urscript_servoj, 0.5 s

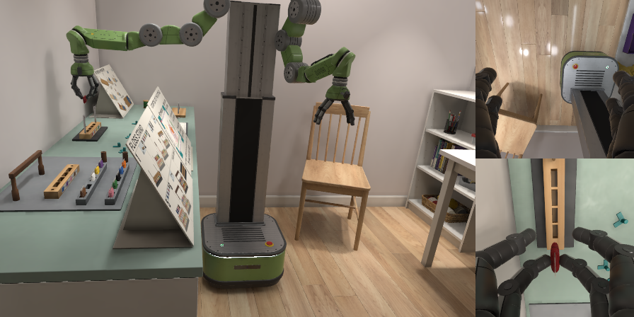R joints 91 39 35 18 136 112 -38, 36 -782 200, -12 1 -99, -2 100 1, 40, tips 18 -28 146, 18 28 146, -18 12 148, -18 -12 148. L joints 20 -38 61 90 60 -148 131, 349 293 183, 0 0 -100, 0 -100 0, 126, tips 18 74 147, 18 -74 147, -18 -74 147, -18 74 147. Torso joints 834. Base. Camera 1741 -318 502, -93 14 -33, 13 99 6
servoj([1.5854, 0.6829, 0.6082, 0.3075, 2.3818, 1.9527, -0.6704]) # right
rq_move(174) # right
set_thumb([0.018, -0.028, 0.146]) # right
set_index([0.018, 0.028, 0.146]) # right
set_middle([-0.018, 0.012, 0.148]) # right
set_ring([-0.018, -0.012, 0.148]) # right
servoj([0.3428, -0.6641, 1.0624, 1.5718, 1.0553, -2.5901, 2.2830]) # left
rq_move(0) # left
set_thumb([0.018, 0.074, 0.147]) # left
set_index([0.018, -0.074, 0.147]) # left
set_middle([-0.018, -0.074, 0.147]) # left
set_ring([-0.018, 0.074, 0.147]) # left
set_torso([0.834])
set_base([0.000, 0.000, 0.0000])

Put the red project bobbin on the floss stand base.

servoj([1.5884, 0.6838, 0.6081, 0.3072, 2.3824, 1.9521, -0.6730]) # right
set_index([0.018, 0.028, 0.147]) # right
set_middle([-0.018, -0.002, 0.142]) # right
set_ring([-0.018, 0.002, 0.142]) # right
servoj([0.3448, -0.6709, 1.0642, 1.5776, 1.0566, -2.5915, 2.2822]) # left
set_base([0.002, 0.000, 0.0000])
